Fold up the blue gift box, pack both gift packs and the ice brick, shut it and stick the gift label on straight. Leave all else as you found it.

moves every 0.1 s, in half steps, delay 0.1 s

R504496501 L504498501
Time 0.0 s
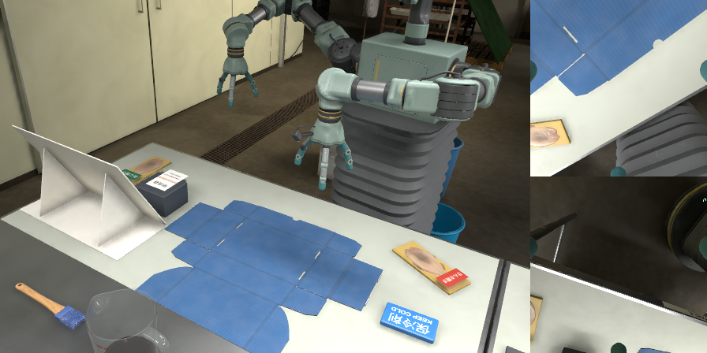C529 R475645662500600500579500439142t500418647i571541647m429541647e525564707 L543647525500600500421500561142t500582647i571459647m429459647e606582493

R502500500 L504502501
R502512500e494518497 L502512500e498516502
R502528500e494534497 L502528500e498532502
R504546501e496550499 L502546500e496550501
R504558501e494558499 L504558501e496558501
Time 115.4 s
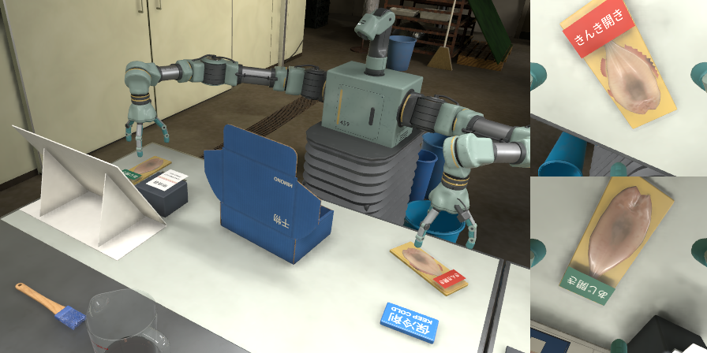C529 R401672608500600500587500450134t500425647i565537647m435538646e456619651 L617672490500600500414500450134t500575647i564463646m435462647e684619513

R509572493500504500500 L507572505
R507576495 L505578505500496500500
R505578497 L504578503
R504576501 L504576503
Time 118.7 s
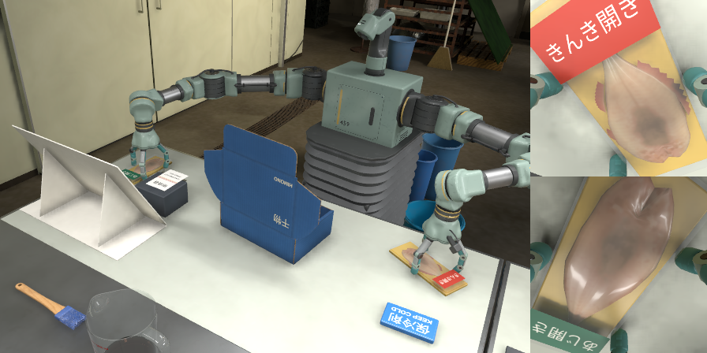C529 R402695607500600500586500449109t500430647i552530647m451529646e456631652 L618696491500600500415500448109t500568646i552470646m448469646e685627513

Ri496497500m500499500 Lm505504500
Ri496497500 Lm505504500
Ri496497500 Lt500494500i498501500m501502500
Ri496497500 Lt500488501i492505501m506504501
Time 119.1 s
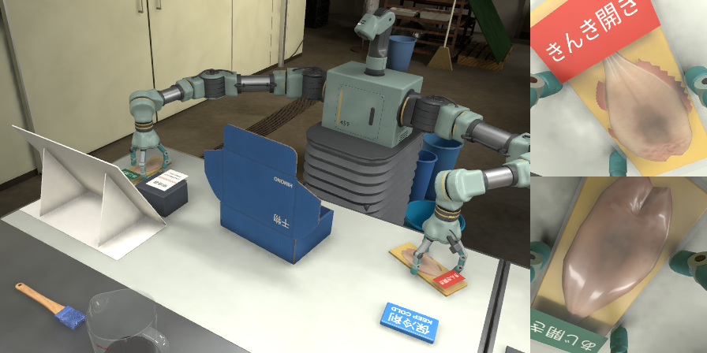C529 R402695607500600500586500449105t500429647i548528647m452528646e456631652 L618696491500600500414500448107t500569646i552470646m453472646e685627513

R504496501i496497500 L502496500t500484501i486508500m512508500
R504486501i496497500 L502486500t500484501i484510500m516511499
R502470500i496497500 L500468502i488510500
R502446502i500499500 L493426503t500485501i494509500m509512499
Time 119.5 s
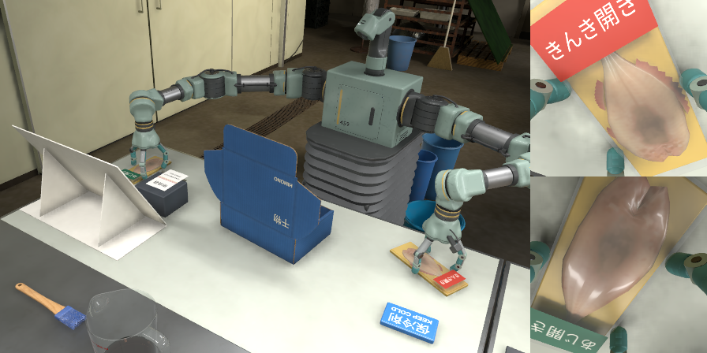C529 R402695607500600500586500448103t500429647i545526647m452528646e456631653 L618695491500600500415500448095t500565646i542472647m458471647e685627513

R502426502t500513500i496497499m507496500 L481392505500498500500i498508500m506512499
R504414503t500518501i490494499m513493500 L444388509500494500500
R502416502t500519500i485491498m517490499 L404408517500490500500i498508499m504513498e412452454
R502440500t500505499i496498498m503498500 L371436522500488500500
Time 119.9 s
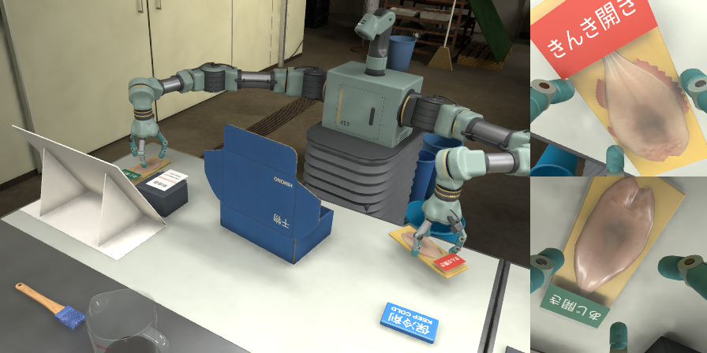C529 R402683607500600500586500448081t500444647i538522646m461523646e456626653 L613679492499600500416500446093t500565647i542473647m460473647e683623512

R502468500t500500499i498499494m503498494 L357456524500486500500
Rt500501499 L353466532500486500500
Rt500505500i498499494m503498494 L354472542500486500500i499508499m504513499
Rt500505500i497498494m503498494 L358476553500486500500
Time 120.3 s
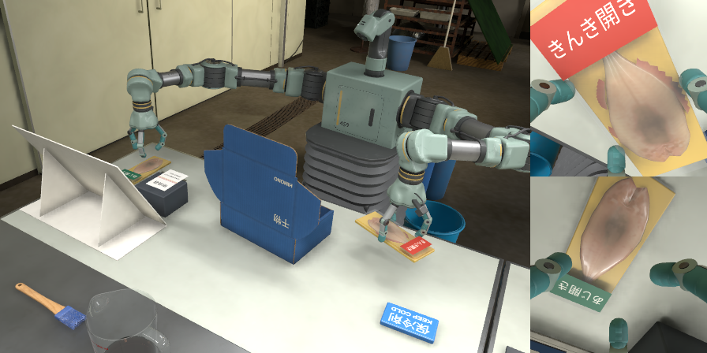C529 R402677606500600500586500449069t500448646i533519640m467519641e456622652 L589672496500600500420500440092t500565647i542474647m459474646e662616503

Rt500505500i496498494m504498494 L361482561500486500500i500508500m503513500
Rt500505500i496498495m504498494 L362484565500486502500
Rt500505499i496498497m504498496 L364484568500488502500
Rt500505497i496498499m504498498 L366484570500488502500
